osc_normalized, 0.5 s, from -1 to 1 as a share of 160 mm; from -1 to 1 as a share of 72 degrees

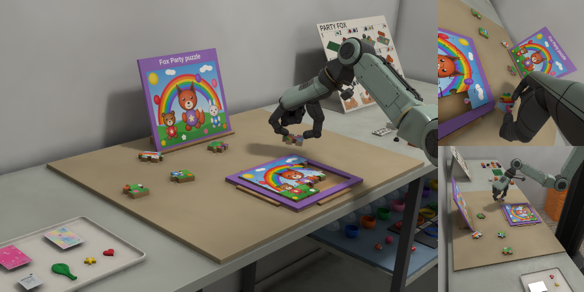R 520 -309 61, 3 -19 -98, 99 14 1, 21, tips 23 28 130, 23 82 131, 8 54 76, -13 52 67. Base. Camera 236 1197 585, 29 -89 -35, -94 -33 6

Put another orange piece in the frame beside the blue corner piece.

[-0.167, 0.311, -0.015, 0.008, 0.002, 0.461, 0.90, 0.000, 0.000, 0.000, 0.000, 0.000, 0.000, 0.000, 0.000, 0.000, 0.000, 0.000, 0.000, 0.000, 0.000, 0.000]
